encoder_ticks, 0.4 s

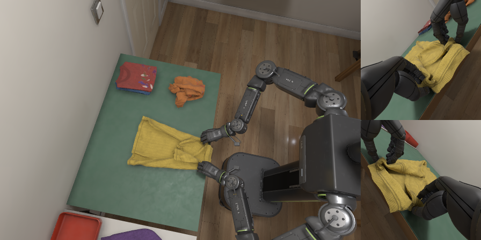R joints 60 43 -102 113 -3 -50 86, 484 -73 24, 26 12 -96, 88 38 29, 15, tips 13 27 105, 17 54 106, 3 54 106, -12 55 104, -25 57 93. L joints 48 43 -88 114 -2 -52 74, 475 60 24, 26 -12 -96, -88 39 -28, 14, tips 13 -27 104, 17 -53 105, 3 -54 105, -11 -54 103, -25 -57 93. Torso joints 726. Base. Camera 637 272 1155, 1 -36 -93, -98 -19 7
2727,2542,891,3333,2012,1478,3023,15,13,27,105,17,54,106,3,54,106,-12,55,104,-25,57,93,2591,2533,1044,3344,2028,1456,2893,14,13,-27,104,17,-53,105,3,-54,105,-11,-54,103,-25,-57,93,726,0,0,2048

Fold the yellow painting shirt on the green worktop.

2731,2547,886,3346,2029,1468,3013,32,13,17,105,17,62,105,3,62,105,-10,62,103,-23,64,92,2592,2538,1041,3358,2040,1444,2886,32,13,-17,104,17,-62,105,3,-62,105,-11,-62,102,-23,-63,92,726,0,0,2048
